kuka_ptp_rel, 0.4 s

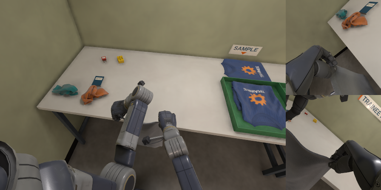R joints 36 -9 -61 98 -26 -35 21, 477 -15 173, 39 9 -92, 89 20 40, 0, tips 15 38 125, 20 51 126, 3 49 126, -12 47 122, -28 49 110. L joints -46 30 39 78 -57 -101 85, 478 190 174, 0 0 -100, -6 -100 0, 0, tips 14 -44 122, 21 -57 125, 4 -57 125, -13 -53 122, -27 -53 109. Torso joints 751. Base. Head 10 50. Camera 109 13 808, 63 11 -77, 17 -98 0

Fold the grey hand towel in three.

R: PTP_REL {A1 0.46, A2 -0.11, A3 -0.35, A4 0.12, A5 0.10, A6 -0.06, A7 -0.28}
L: PTP_REL {A1 -0.02, A2 0.04, A3 0.00, A4 0.09, A5 -0.05, A6 -0.07, A7 -0.07}
SET_torso({t1 -9.8})
